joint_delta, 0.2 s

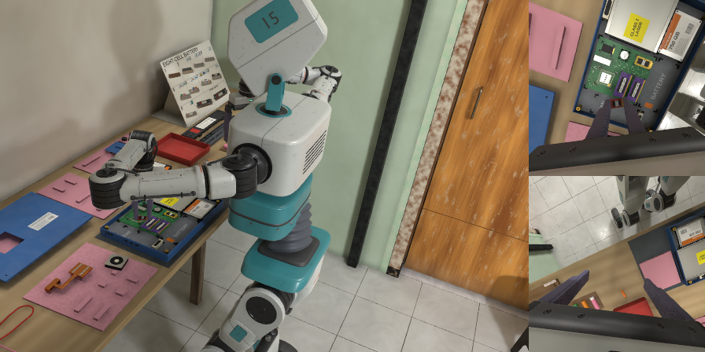R joints 96 88 -86 133 -83 97 -102, 304 -355 175, 0 0 -100, 55 83 0, 128. L joints 83 39 -93 112 -97 86 12, 401 140 72, -1 0 -100, -88 -47 1, 29. Torso joints 367. Base. Camera -409 1313 1094, 29 -81 -51, -91 -40 12

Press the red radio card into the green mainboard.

R500500500500501499500500 L502405505408503496377489 B500500500
